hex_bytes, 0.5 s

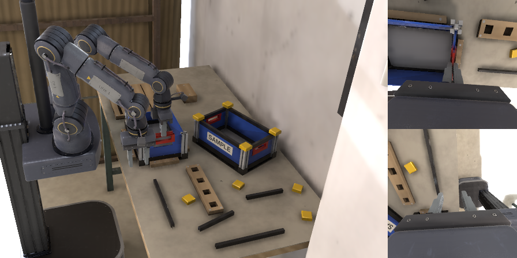R -151 940 1230, 0 100 0, -95 0 -32, 45. L -78 969 1464, 2 100 1, 31 0 -95, 3. Base. Camera 1086, 2 54 84, 100 -4 0

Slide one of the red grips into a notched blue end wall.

8018008008008008009808087FD9297F87DD7FDFFF800800800
